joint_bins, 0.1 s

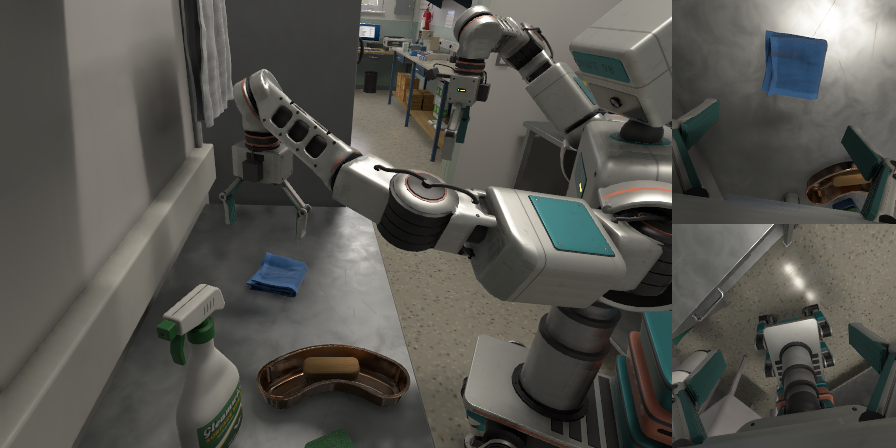R joints 136 13 -94 93 -87 114 -137, 419 -11 1175, 0 0 -100, 0 -100 0, 144. L joints 103 30 -76 49 137 -140 -10, 704 375 1057, 0 0 -100, -99 -13 0, 144. Torso joints 247. Camera 280 980 1474, 35 -80 -48, -90 -43 6

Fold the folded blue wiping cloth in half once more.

done
